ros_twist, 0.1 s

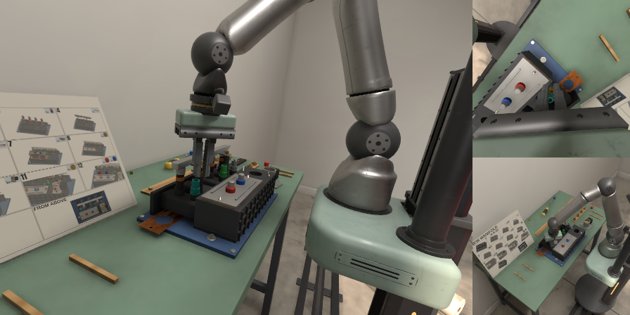R 366 253 153, 2 -1 -100, 65 76 1, 9. Base. Camera 135 655 311, 35 -90 -26, -91 -39 12

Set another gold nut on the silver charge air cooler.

twist: {linear: {x: -0.098, y: -0.040, z: -0.073}, angular: {x: 0.00, y: 0.00, z: 0.00}}
gripper: {position: 0.000}
cmd_vel: {linear: {x: 0.000, y: 0.000}, angular: {z: 0.00}}
